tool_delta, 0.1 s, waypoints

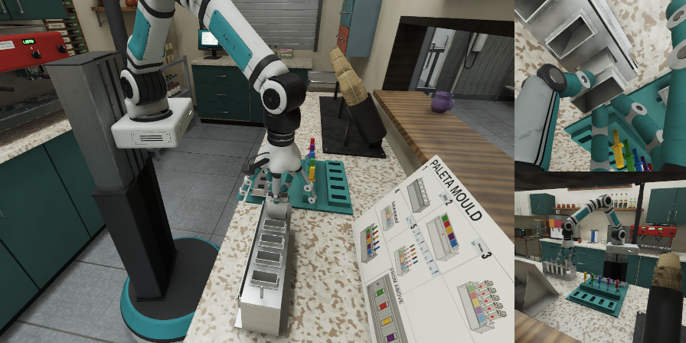R 51 389 508, 0 100 4, 17 -4 98, 24, tips 0 -21 147, 89 -29 145, 12 15 146, -12 15 146, -89 -29 145. Base. Camera 561, 0 54 84, 100 0 0

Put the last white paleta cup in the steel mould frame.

R500498529502499503485t500511494i500500500m501491496r500490496 B500500500
